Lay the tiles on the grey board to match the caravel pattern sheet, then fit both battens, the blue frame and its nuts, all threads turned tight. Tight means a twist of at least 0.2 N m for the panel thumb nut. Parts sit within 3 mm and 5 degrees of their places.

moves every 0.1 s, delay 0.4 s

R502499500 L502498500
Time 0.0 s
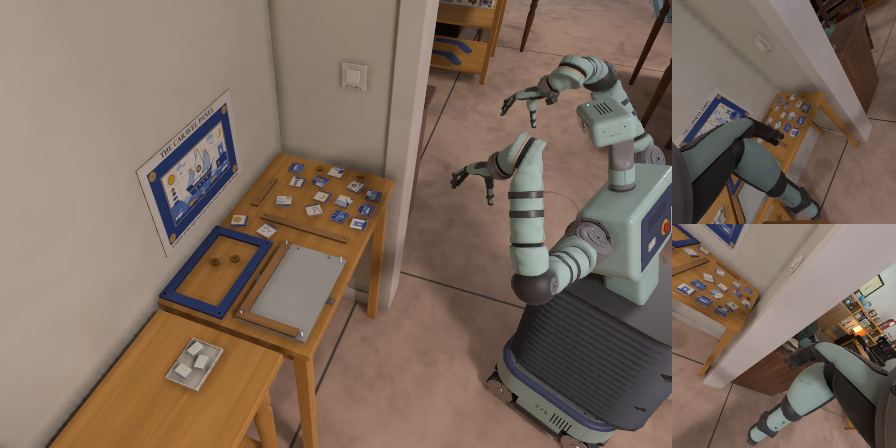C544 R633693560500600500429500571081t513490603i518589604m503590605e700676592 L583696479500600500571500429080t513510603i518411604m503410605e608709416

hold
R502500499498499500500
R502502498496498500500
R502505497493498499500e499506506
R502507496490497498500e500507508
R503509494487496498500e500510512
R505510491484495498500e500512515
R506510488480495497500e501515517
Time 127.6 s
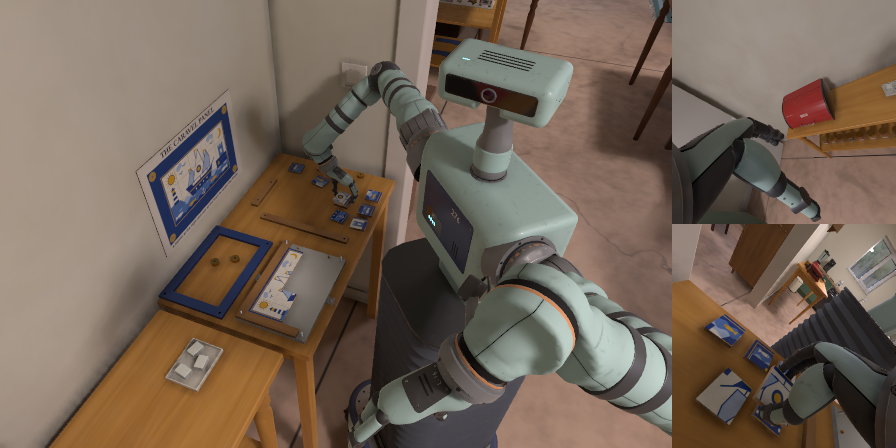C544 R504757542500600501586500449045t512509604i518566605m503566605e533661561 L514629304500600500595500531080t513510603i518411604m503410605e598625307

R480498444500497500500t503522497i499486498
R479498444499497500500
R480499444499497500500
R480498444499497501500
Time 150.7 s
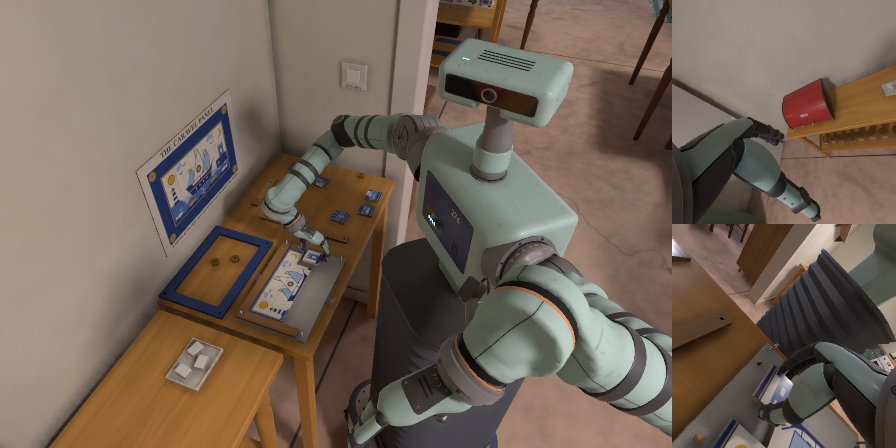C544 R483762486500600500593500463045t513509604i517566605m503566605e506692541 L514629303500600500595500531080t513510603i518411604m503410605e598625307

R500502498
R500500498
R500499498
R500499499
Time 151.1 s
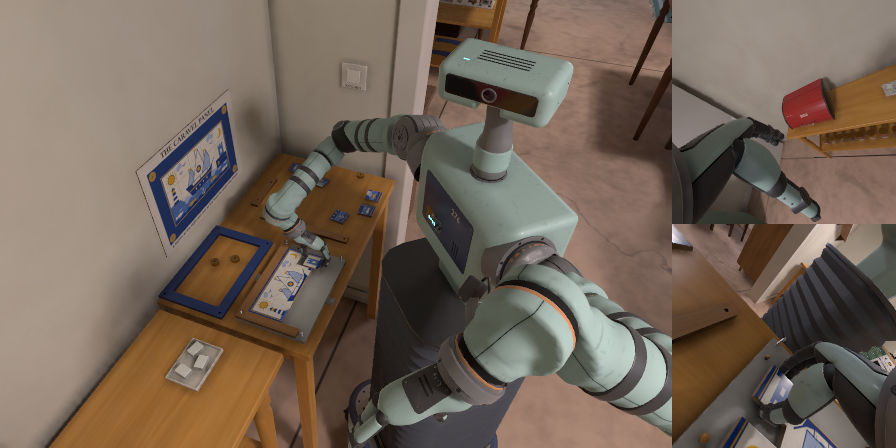C544 R483767486500600500593500463045t513509604i517566605m503566605e506695540 L514629303500600500595500531080t513510603i518411604m503410605e598625307

R500499500500501501500
hold
hold
R500499500500500500500t500517498i500489498m500495499
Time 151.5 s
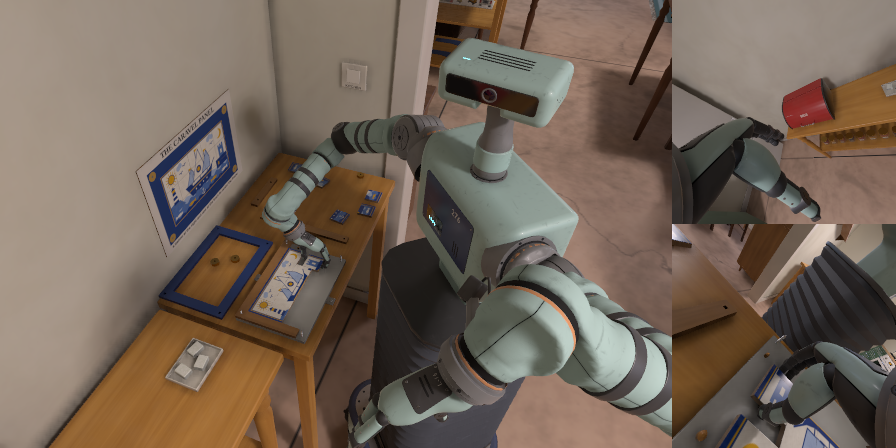C544 R483767485500600500593500463045t514509605i518566605m503566605e506696539 L514629304500600500595500531080t513510603i518411604m503410605e598625307

Rt500506500i500496500m500498500
Rt500499500i500501500m500501500
Rt500499500m500501500
Rt500499500i500502500m500502500
Rt500498500i500502500m500502500
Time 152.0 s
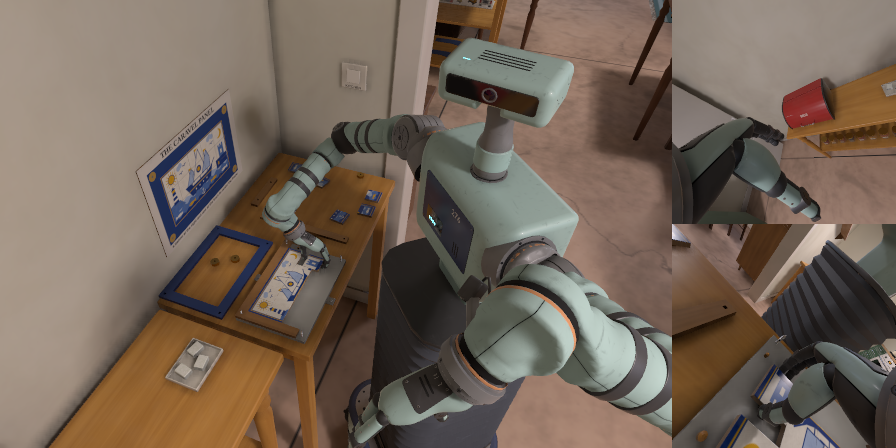C544 R483767485500600500593500463045t514509605i518566605m503567605e506696539 L514629304500600500595500531080t513510603i518411604m503410605e598625307

R501499500t500496500i500506500m500505500
Rt499497500i500507500m500506500
Rt499500500i500506500m500506500
hold
R501498500500500501500i500499500
R502497500502500506500
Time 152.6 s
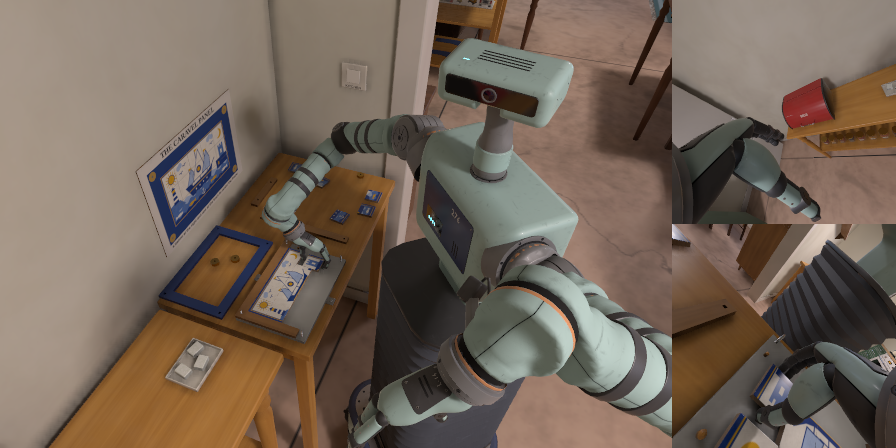C544 R482767485500600500593500462054t514504605i518571606m504571605e506696539 L514629303500600500595500531080t513510603i518411604m503410605e598625307

R503495501504500510500m500499500
R502494501505500512500t500501500m500498500e508498508
R500495501504500512500
R494497503503500508500
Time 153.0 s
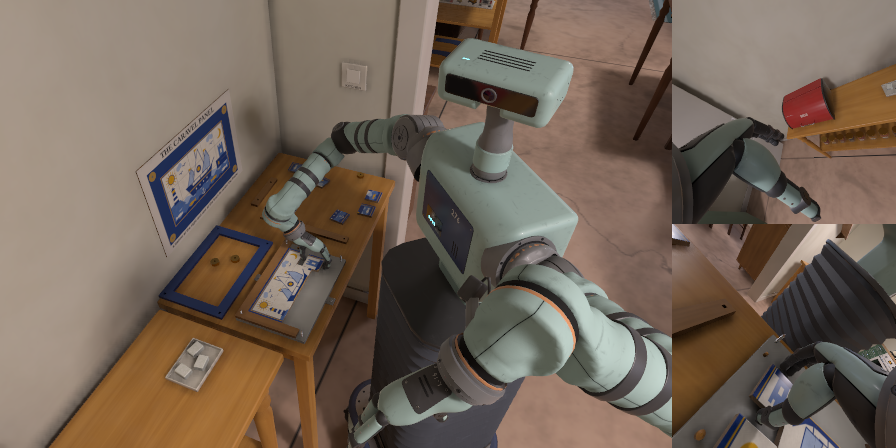C544 R482767485498600500593502462058t513505605i518574606m503575605e506696539 L514629303500600500595500531080t513510603i518411604m503410605e598625306

R489498504
R488499504
R490499504
hold
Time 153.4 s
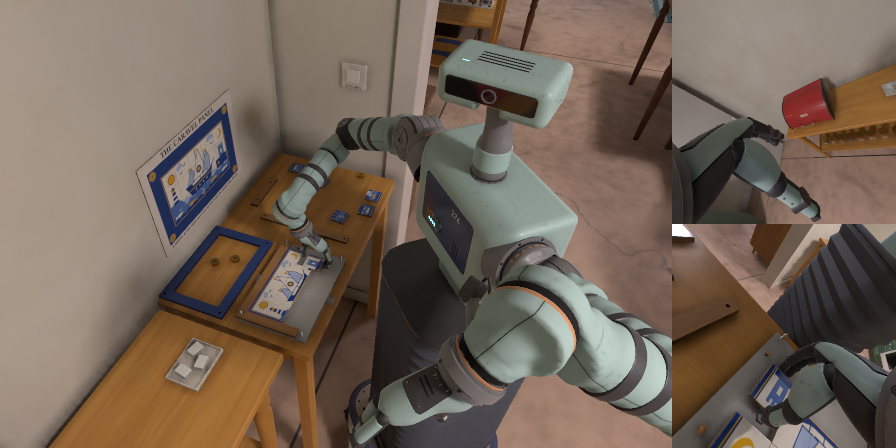C544 R482765486481598507591520463056t513505605i518574606m503574605e509695542 L514629303500600500595500531080t513510603i518411604m503410605e598626307

hold
Rm500499500
R500499501
hold
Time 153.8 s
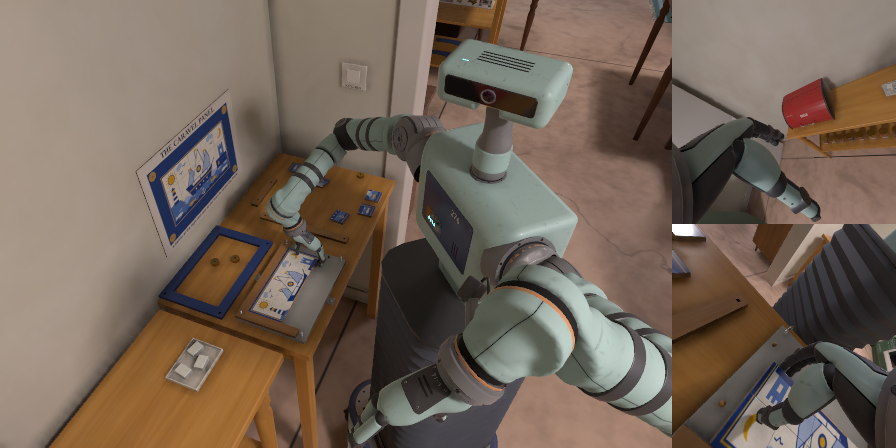C544 R477765487481598508591521463056t513505605i518574606m503574605e508694541 L514629303500600500595500531080t513510603i518411604m503410605e598626307

hold
Ri500499500e508512497
R501499500e515523494
R501499500e518527491
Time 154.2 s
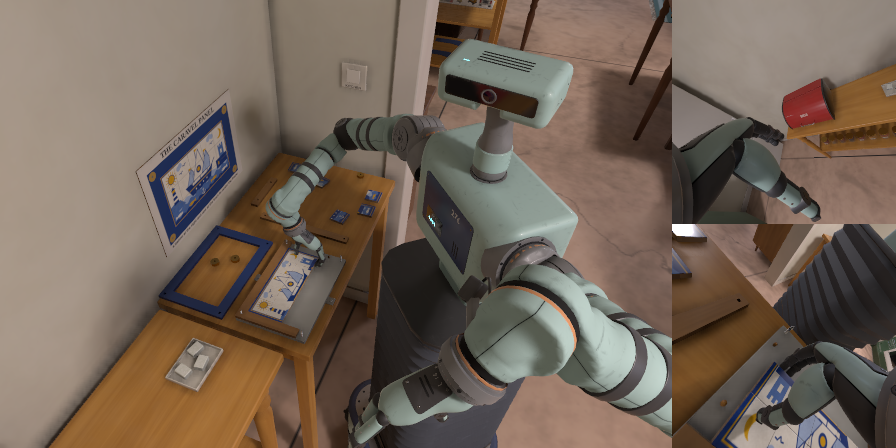C544 R477765487480598508591521463056t513505605i518574606m503574605e508694541 L514629303500600500595500531080t513510603i518411604m503410605e598626307

R501499500500500500500i500498500e518527489
Ri500499500m500499500e514521490
R500499501
hold
